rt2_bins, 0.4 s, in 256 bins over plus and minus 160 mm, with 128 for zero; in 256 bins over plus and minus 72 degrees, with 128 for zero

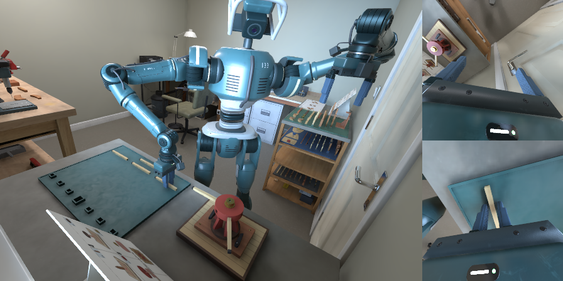R 290 -310 24, 0 1 -100, 76 -66 -1, 21. L 398 220 448, 0 0 -100, 0 100 0, 110. Base. Camera 943 -261 575, -88 15 -46, 11 99 10

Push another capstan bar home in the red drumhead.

0 128 128 128 128 128 128 255 128 128 128 128 128 128 0 128 128 128
